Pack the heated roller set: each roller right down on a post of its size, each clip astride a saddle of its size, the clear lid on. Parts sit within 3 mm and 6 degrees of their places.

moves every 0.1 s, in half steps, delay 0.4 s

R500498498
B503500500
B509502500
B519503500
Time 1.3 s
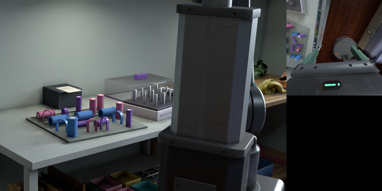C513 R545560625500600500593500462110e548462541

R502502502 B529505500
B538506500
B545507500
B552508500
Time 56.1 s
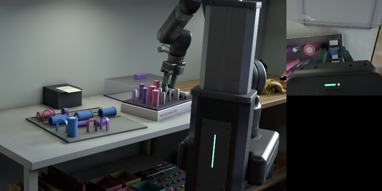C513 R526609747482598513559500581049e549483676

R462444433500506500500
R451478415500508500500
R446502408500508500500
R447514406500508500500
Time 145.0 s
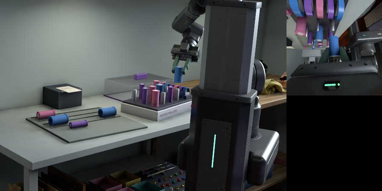C513 R535586721472564428593500464033e557491689

hold
R499498496
R499498494
hold
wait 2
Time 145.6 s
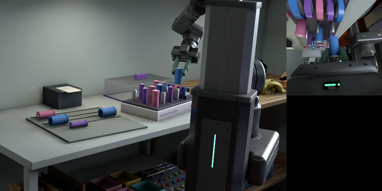C513 R535586721472564429593500464033e557491689

R500510498
R499520496
R501524496
R500524498
R500526498
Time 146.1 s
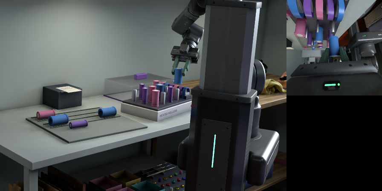C513 R535586721472564429593500464033e557491689

R500530498502500500500
R503538496
R502540498
R500536498
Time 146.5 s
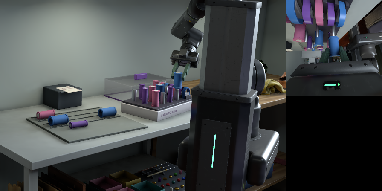C513 R535592721472564428593500464033e556494692

R501528496500500500510
R500514498
hold
hold
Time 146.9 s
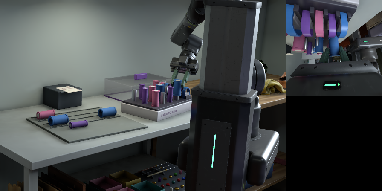C513 R535601721472564429593500464033e555498695

hold
hold
R502472498502502500500
R500444498502504500503
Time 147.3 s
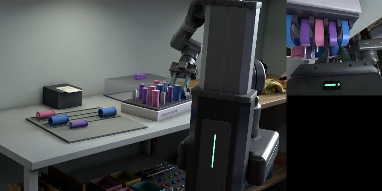C513 R535604721472564429593500464043e555499696

R498418498507508497500
R491410494509514495500
R463428478513520494500
R436460461513522494500
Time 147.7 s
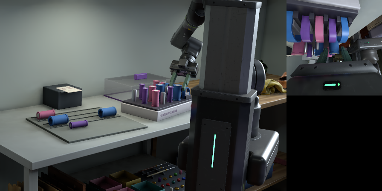C513 R535598721471565430593501462046e556496693

R419488450511518494500
R415508447509516493500
R415522447509516493500
R417526448509514495500
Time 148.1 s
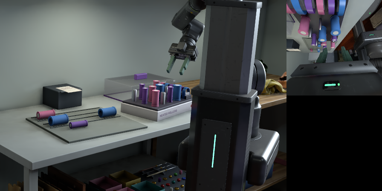C513 R527583717465572440587500450046e556482679

R417528448509514495500
R417528448509514493500
R417528448507514493500
R417530448507514495500
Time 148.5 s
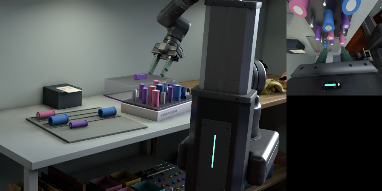C513 R508587705463578450580500441046e549477669

R419532448507514495500
R423536451507512493500
R429544454507512495500
R438550459505512495500
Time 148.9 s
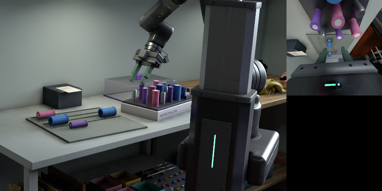C513 R489594694462582458574500432046e540476662

R460546473
R482538489502502500500
R496528497
R500518498
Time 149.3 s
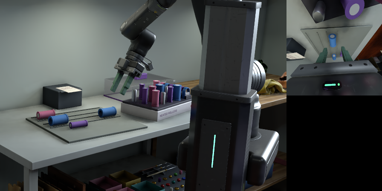C513 R473604684463586466567499426046e529479657

R502508498
hold
R502498500
hold
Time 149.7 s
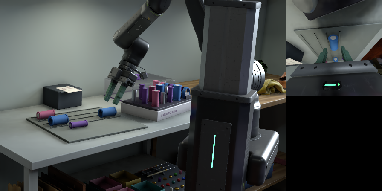C513 R471611682462586467566500425046e525483659

hold
hold
hold
R502500500
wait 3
R500518500500502500500
R500538500
R502544500
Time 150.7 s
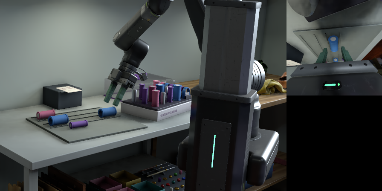C513 R471611682462586467566500425046e525483659

R502538500502500500500
R502522500
hold
hold
R502498498500500500460
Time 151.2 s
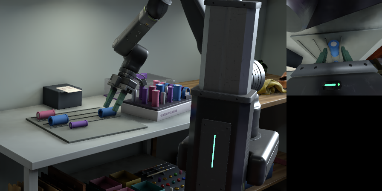C513 R471619683462586467566500424046e521488663

R500498498500500500460
R500498498500500500460
hold
R502498500500500500460
hold
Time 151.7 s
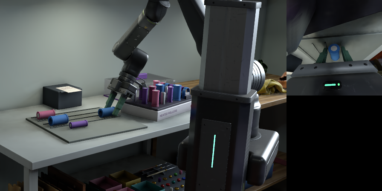C513 R471621683462587467566500425046e520489663

hold
hold
hold
hold
R506478503507498493500
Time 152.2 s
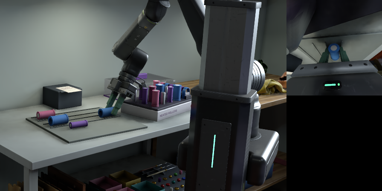C513 R471621683462587467566500425033e520489663

R512458510512498486500
R516454513518496479500
R519462517522496475500
R519466517525494474500
R521468520525494474500
R521470522527496474500
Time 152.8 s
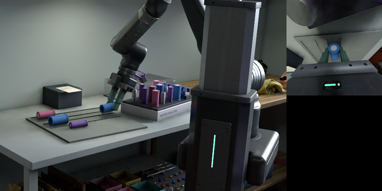C513 R473614685471592474567500426033e523483657

R521470520527496474500
R521470520527494474500
R521472520527494474500
R521474520527494474500
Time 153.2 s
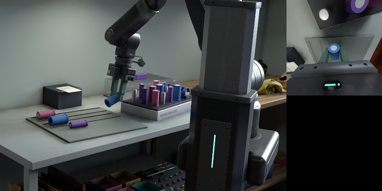C513 R477607689491599492570500428033e524479649

R521474520527496474500
R521472522527496474500
R521472522526494476500
R521472522528494476500
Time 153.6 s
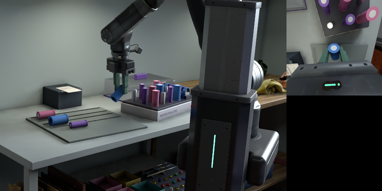C513 R481601694511599512573500432033e523477643

R519472519528494476500
R519472519528496476500
R519472521528496476500
R519472521528494476500
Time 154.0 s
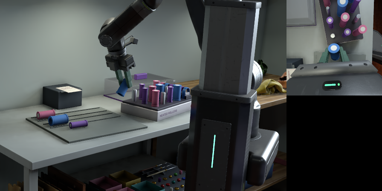C513 R485595699528590532575500434033e521478640

R519472519528494476500
R519472519528496478500
R517474519528496478500
R515484517526496480500
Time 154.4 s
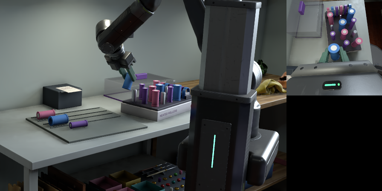C513 R489589703541575552578500437033e518479638

R512496514521496485500
R509506508512498492500
R506512503
R502508500
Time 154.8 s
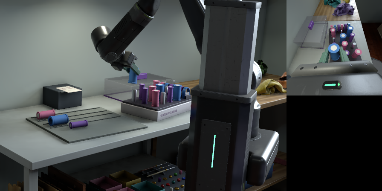C513 R492584707550555567580500440033e514482639

R502504500
hold
hold
R502510500500498500500
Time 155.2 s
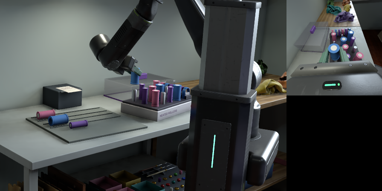C513 R493586708552550570580500441033e511484640

R502522500
R502526500
R502524500
R504526499
R502530498
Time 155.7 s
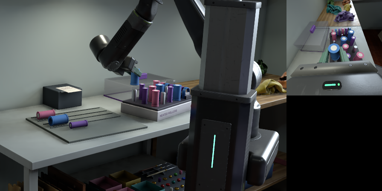C513 R493588708551550570581500441033e510486640

R502536500
R502540500
R502536500
R502530500500500502510
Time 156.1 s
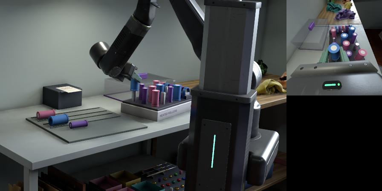C513 R493594708551550570581500441033e506489642

R502516500
hold
hold
hold
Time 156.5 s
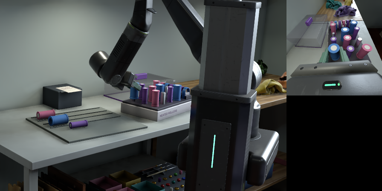C513 R493602708551550570581500441033e502494644

hold
hold
hold
hold
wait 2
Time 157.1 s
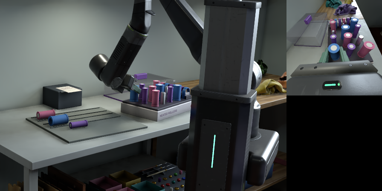C513 R493603708551550570581500441033e502495644

hold
R502472498
R500444498500500500491
R497420493
R490416484498502502500
R471450455495506503500
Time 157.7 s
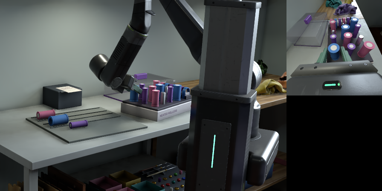C513 R493603708551550570581500441043e503493644

R451494429493510503500
R443522418493510503500
R443528416493510505500
R443530416493512507500
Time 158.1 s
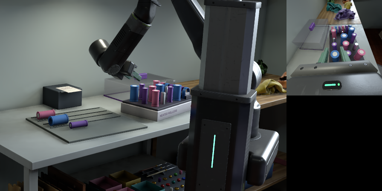C513 R492586705551552569580501440034e510484637

R443532418493512507500
R444532420493510507500
R445530418493510507500
R443530418493510507500
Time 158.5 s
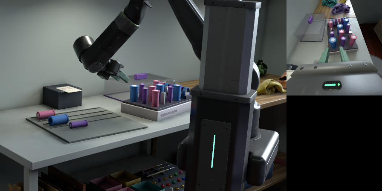C513 R479591687554557562576500435034e502490627

R443530418493512507500
R444530420492512509500
R444530420492510509500
R444530422495510507500
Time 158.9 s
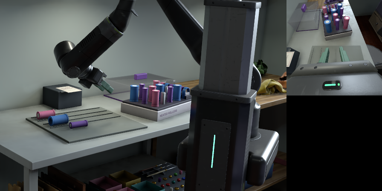C513 R466598669556562555570500429034e494497618

R449532427495510507500
R466532450495506505500
R484530475
R495526493
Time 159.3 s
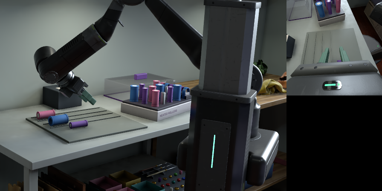C513 R453605650556568547564500423034e487506610

R500520500
R502508500500502502500
R504502501
hold
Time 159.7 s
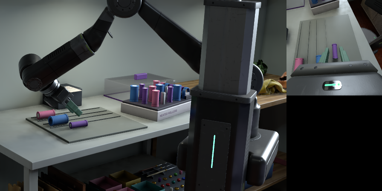C513 R446612641556570543561500421034e484513606

hold
hold
hold
R502498502
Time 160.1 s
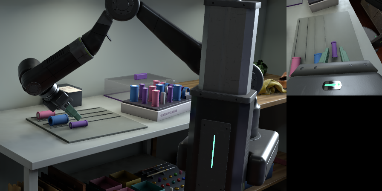C513 R446614641556571543560500420034e483513606

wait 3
R504514503
R504528503500498500500
R502530502
R502524500
R502514500
hold
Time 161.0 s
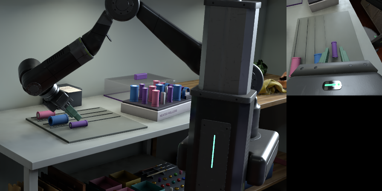C513 R446616641556571543560500420034e482515606

hold
R502498500500500500466
hold
hold
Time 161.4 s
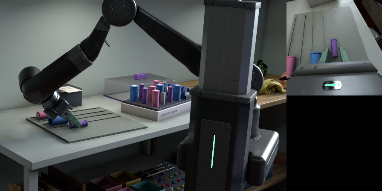C513 R446621641556571543561500421034e481518606

hold
hold
hold
hold
hold
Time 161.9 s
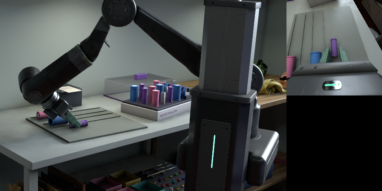C513 R446620641556570543561500421021e481518606

R512476512495498503500
R522454524492496509500
R538446543487494516500
R549448559482492521500
R558452568480490525500
R560456569477488527500
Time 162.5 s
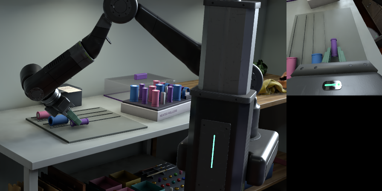C513 R448616643553573542562500422021e484511608

R560460569476488524500
R561462571476488524500
R561464571476488524500
R562462569476488524500
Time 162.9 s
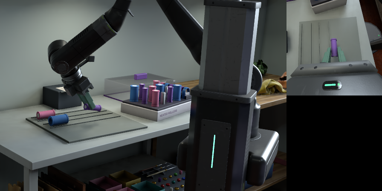C513 R459605657536587533568500427021e501490619

R562462569476488522500
R562460567474488522500
R562460567472488522500
R562460567472488520500
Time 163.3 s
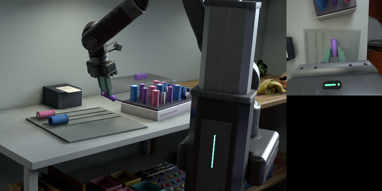C513 R472597673516597518575500434021e520476630

R562460567472488520500
R562460567472488520500
R562458567473486518500
R564458567471486517500
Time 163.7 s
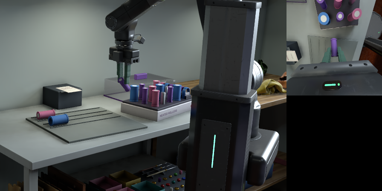C513 R486589688499600498580500440021e536469639

R564458565471488517500
R564458565471488517500
R564460565469488515500
R566466566469488515500
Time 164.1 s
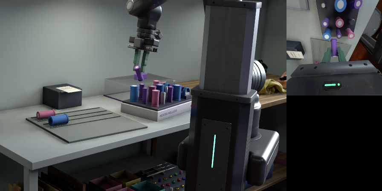C513 R499580703485596476586500448021e545470651

R566480566469488515500
R564500563469488513500
R552536551474490510500
R537564535481492507500
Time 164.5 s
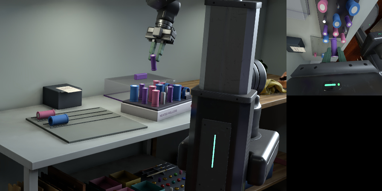C513 R513571718477585453590500456021e550476667

R519562517489496504500
R508548503
R503532496
R500520498
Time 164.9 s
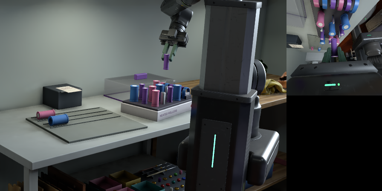C513 R525578730474572435593500463021e553490686

R500510498
hold
hold
hold
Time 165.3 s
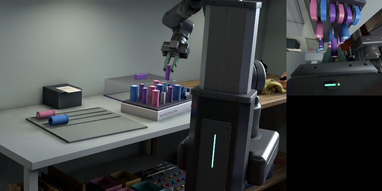C513 R526586731474571434593500463021e552494691

hold
hold
R501498496
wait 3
R499508496
R499520496
R499524496
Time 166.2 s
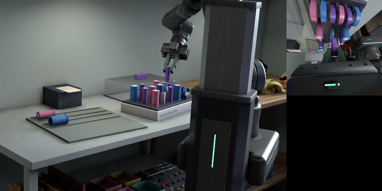C513 R525586730474571434593500463021e552494691

R501524496
R500526498
R502530498
R502536498
R500540498
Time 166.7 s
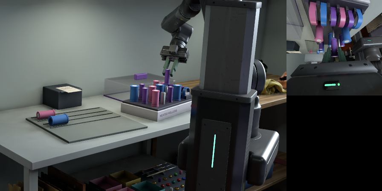C513 R525591730474571434593500463021e551496692

R500536498
R500528498502498500510
R500514498
R501502496500500500500
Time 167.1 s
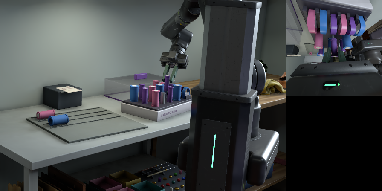C513 R525599730474571434593500463021e550500695

hold
hold
hold
R500470498
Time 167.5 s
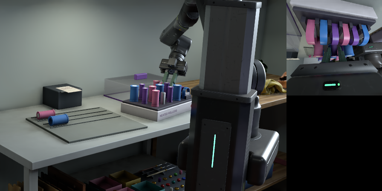C513 R525604730475571434593500464031e549502697

R501440496500500500515
R493416491500502500500
R481412481
R454444458500506500500
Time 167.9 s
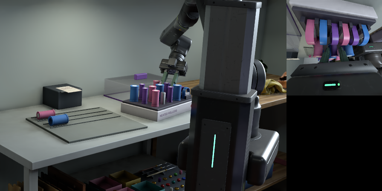C513 R525602730475571434593500464031e550501696

R430486436498510502500
R419510428498512502500
R419516428498514502500
R421516426498514502500
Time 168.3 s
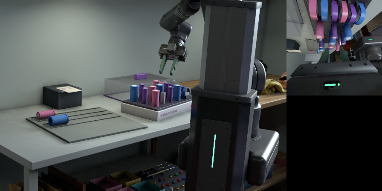C513 R520586725473571435592500462046e550491687

R421516426498512502500
R419516428498512502500
R419516428498512502500
R419516428500512502500
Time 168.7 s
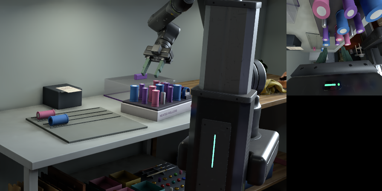C513 R502589710466570437588500453046e543487679

R419516428500512502500
R421516428498514502500
R421518428498514502500
R418516430497512504500
